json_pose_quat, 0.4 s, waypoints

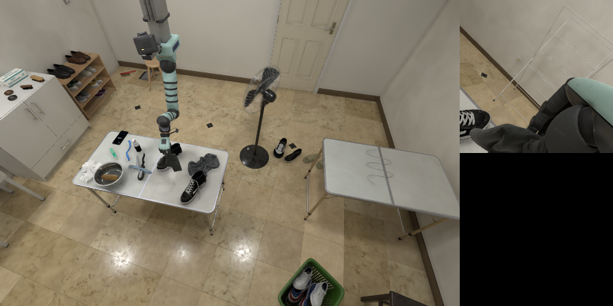R 530 143 322, 20 5 -98, 94 26 21, 4, tips 15 37 125, 21 55 126, 5 55 125, -12 43 56, -28 40 51. Base. Camera 1321 748 1563, -59 -12 -80, -22 98 1
{"arm": {"position": [0.530, 0.143, 0.322], "rotation": [0.064, 0.604, 0.790, 0.081], "gripper": 0.004, "thumb": [0.015, 0.037, 0.125], "index": [0.021, 0.055, 0.126], "middle": [0.005, 0.055, 0.125], "ring": [-0.012, 0.043, 0.056], "little": [-0.028, 0.040, 0.051]}, "base": [0.000, 0.000, 0.000]}

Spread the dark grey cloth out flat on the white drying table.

{"arm": {"gripper": 0.000, "thumb": [0.019, 0.072, 0.106], "index": [0.019, 0.035, 0.117], "middle": [0.005, 0.040, 0.116], "ring": [-0.012, 0.042, 0.056], "little": [-0.027, 0.040, 0.051]}, "base": [0.000, 0.012, 0.000]}
